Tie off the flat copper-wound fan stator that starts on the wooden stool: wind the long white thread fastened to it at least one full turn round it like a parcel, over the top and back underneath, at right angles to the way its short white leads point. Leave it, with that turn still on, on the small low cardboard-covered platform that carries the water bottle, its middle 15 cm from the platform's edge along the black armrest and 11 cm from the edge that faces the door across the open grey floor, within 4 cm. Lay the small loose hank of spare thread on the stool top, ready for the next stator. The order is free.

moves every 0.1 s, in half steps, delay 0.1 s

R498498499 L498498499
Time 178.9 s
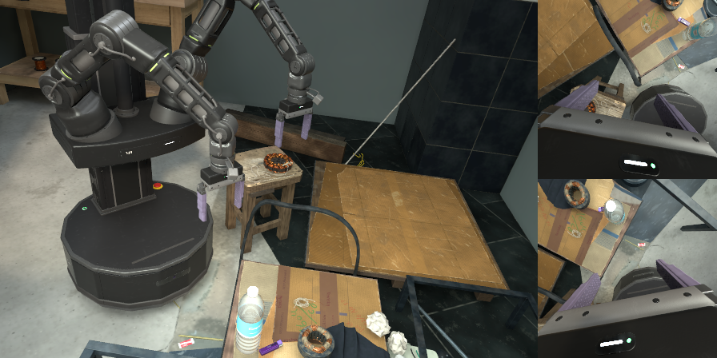C533 R480686488500600500422500438110e413568500 L533664565500600500422500438110e475547604

L500506513500498500500
L503518532500494500493
L505532554500490500500
L506544571500488500495
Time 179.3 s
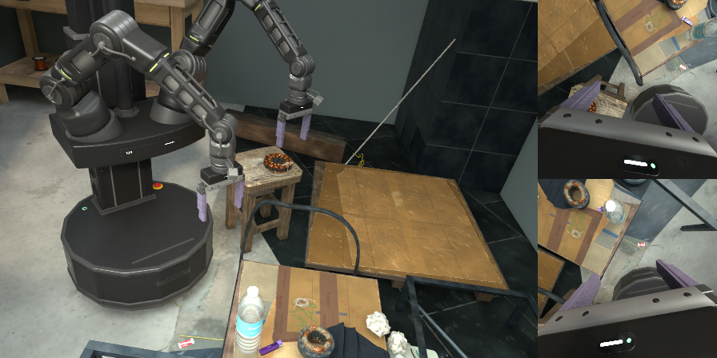C533 R480686488500600500422500438110e413568500 L533667570500600500424500436103e475547604

L506550581500486500500
L506550585501484498495
L504550587501484498500
L501550588501484498495
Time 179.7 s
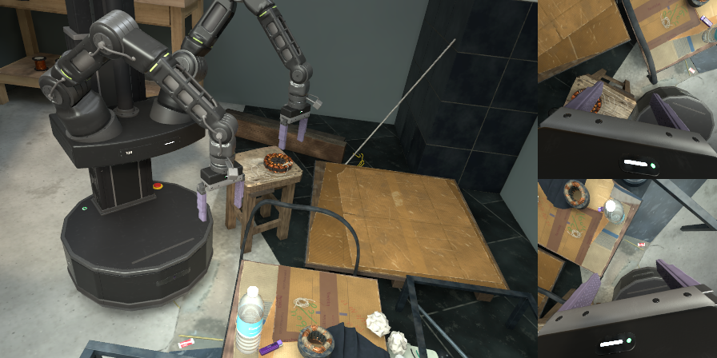C533 R480686488500600500422500438110e413568500 L535678588500600500431500427093e479549606

L499550587501484498500
L497550589500484500495
L496548591500484500500
L494546590501484498494
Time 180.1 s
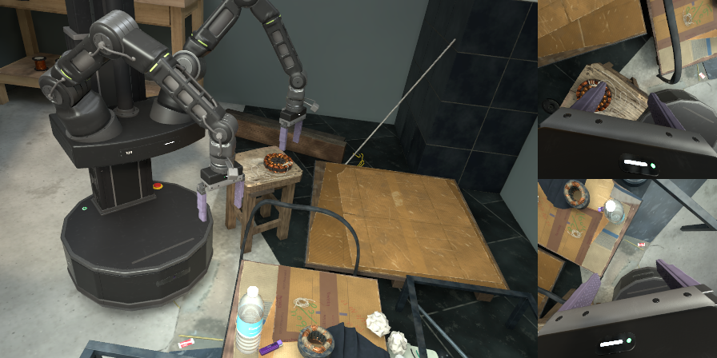C533 R480686488500600500422500438110e413568500 L535690608499600500441499419083e484553608

L493546590501484498500
L489546588501484498496
L487546586501484498500
L487542586500484500497
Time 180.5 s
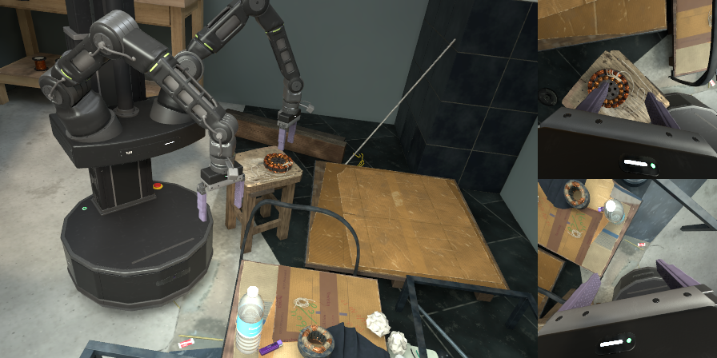C533 R480686488500600500422500438110e413568500 L533701628500600500451500413073e490560614

L486536575500488500500
L488528557501490498500
L490516535
hold
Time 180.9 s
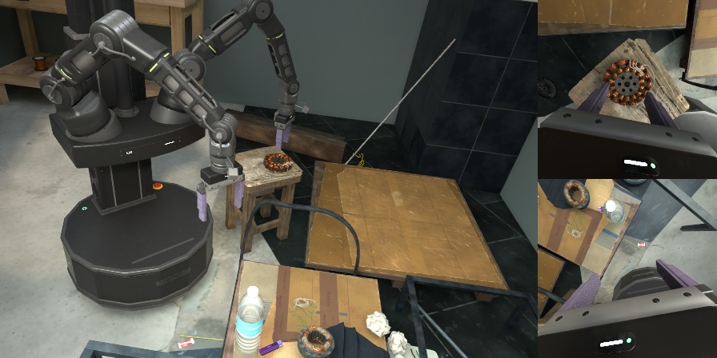C533 R480686488500600500422500438110e413568500 L531709643500600500459500409070e494567622

L499498502502498501500
hold
L498498499500500500500
hold
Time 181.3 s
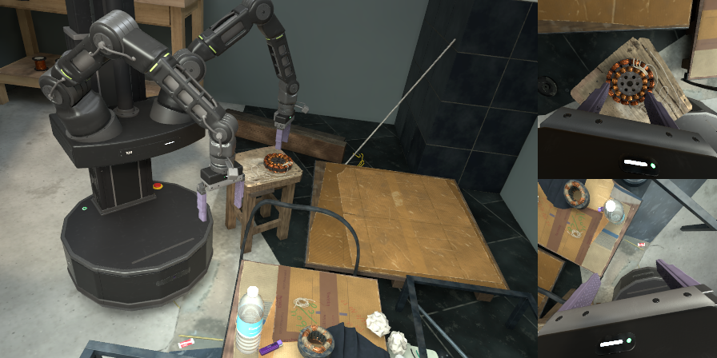C533 R480686488500600500422500438110e413568500 L531709643500600500460500408070e494568622

L498498499500500500485
L499508498
L497522497500500500467
L495534496
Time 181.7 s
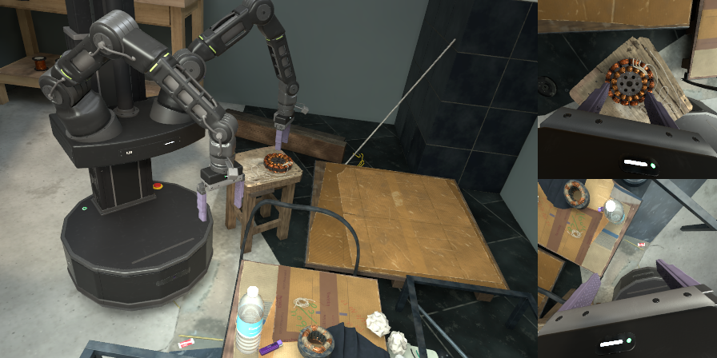C533 R480686488500600500422500438110e413568500 L531711643500600500460500408068e494568622

L495538496501498498460
L494540498501498498464
L492538498500498500469
L495534496
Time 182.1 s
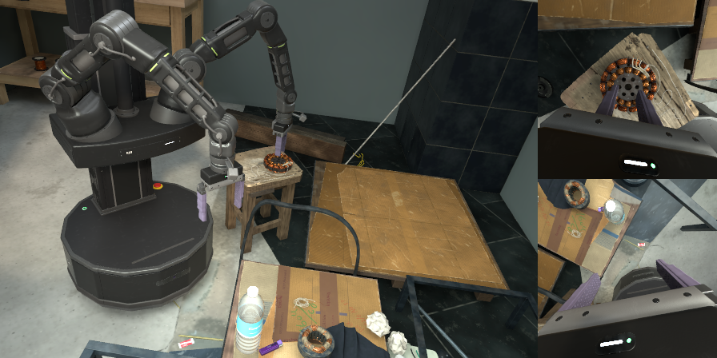C533 R480686488500600500422500438110e413568500 L530720642500600500461500408031e498574624

L497528497
L496524499
L498522499
L500520500
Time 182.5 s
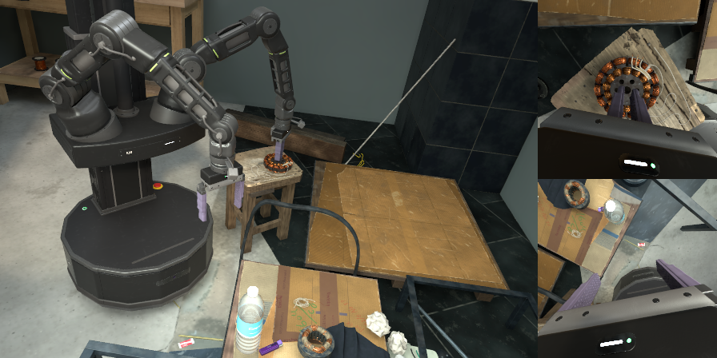C533 R480686488500600500422500438110e413568500 L529726642500600500461500408014e501579625

L498520499
L498514501
hold
R499500502
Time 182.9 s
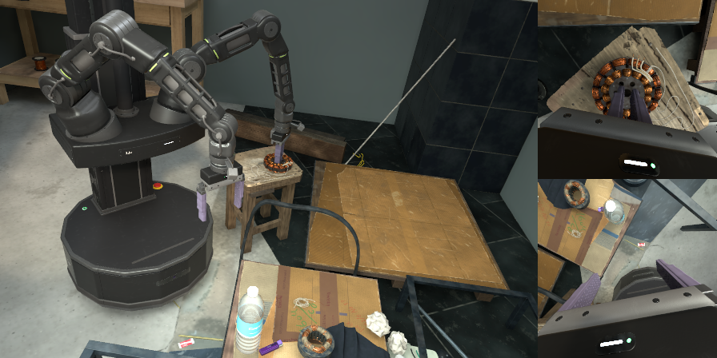C533 R480686488500600500422500438110e413568500 L529729642500600500461500408014e502582626

hold
L498508501500500500540
L498506501500500500540
L498502499500500500540
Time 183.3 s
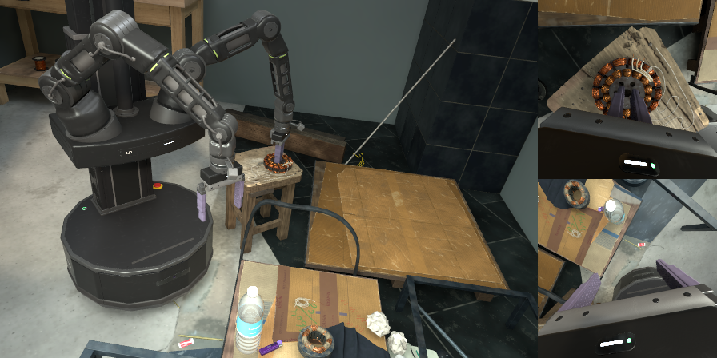C533 R480686488500600500422500438110e413568500 L529729642500600500461500408014e502582626

L500500500500500500538
hold
hold
L500500500
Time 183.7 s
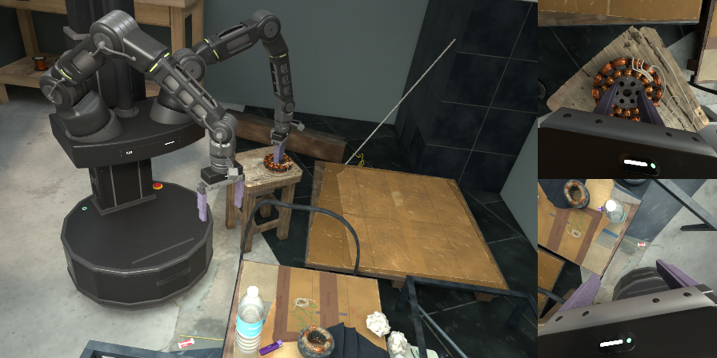C533 R480686488500600500422500438110e413568500 L529729642500600500462500408041e502582626

hold
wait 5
L498490499
L498476499
R498498499 L500454500
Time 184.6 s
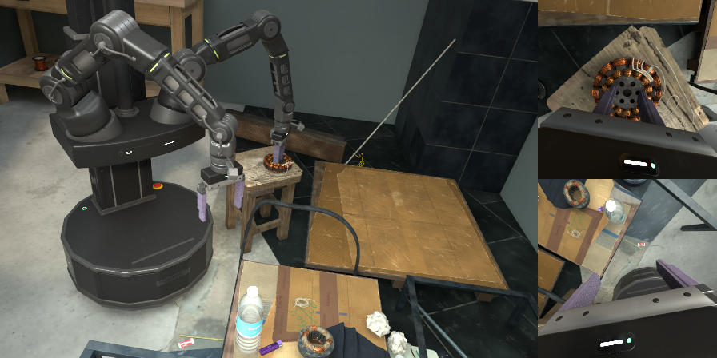C533 R480686488500600500422500438110e413568500 L529729642499600500461500408042e502582626

L502438501
L501440502
L499452502
L500468500
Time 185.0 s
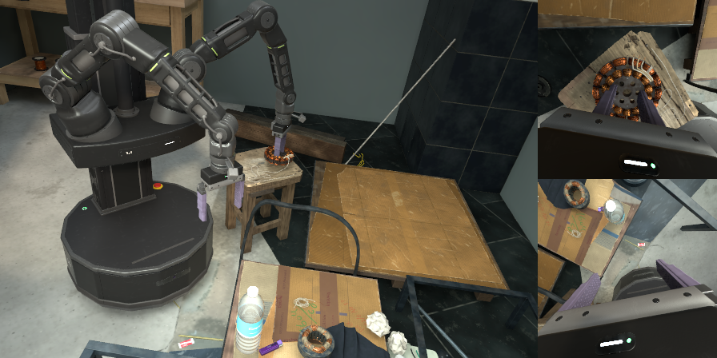C533 R480686488500600500422500438110e413568500 L529718642500600500462500408042e498574624

hold
hold
hold
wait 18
R498496499 L498486499
